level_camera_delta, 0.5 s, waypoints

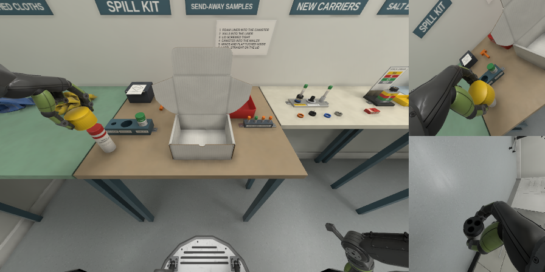R 546 774 -43, -29 79 -53, 96 27 -11, 43, tips 15 17 124, 23 75 125, 6 75 125, -10 43 56, -22 42 51. L -335 229 297, 2 99 10, -16 11 -98, 50, tips 17 -14 124, 23 -80 125, 6 -78 126, -10 -43 56, -22 -42 51. Base. Head 0 46. Camera 1259, 0 72 70, 100 0 0

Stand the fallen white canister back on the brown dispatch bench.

R554404560518487510485t501521496i500489498m500490497r500500500l501499500 L500500500500500500485t500482497i500509499m500509497r500500500l501500500 E499500
